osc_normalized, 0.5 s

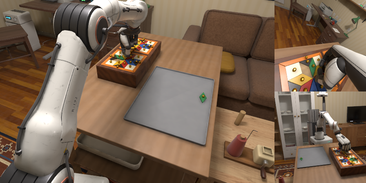R 816 -50 85, -6 -2 -100, 92 38 -6, 0, tips 24 50 154, 26 80 157, 9 62 99, -14 58 89, -30 56 81. Base. Camera -87 -218 578, 77 8 -63, 13 -99 3

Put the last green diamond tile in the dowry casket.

[0.000, 0.000, 0.000, 0.000, 0.000, 0.000, 0.93, 0.000, -0.009, 0.000, -0.006, 0.027, 0.000, 0.001, 0.000, 0.029, 0.003, -0.003, 0.026, -0.001, 0.000, 0.020, 0.000, 0.000, 0.000]
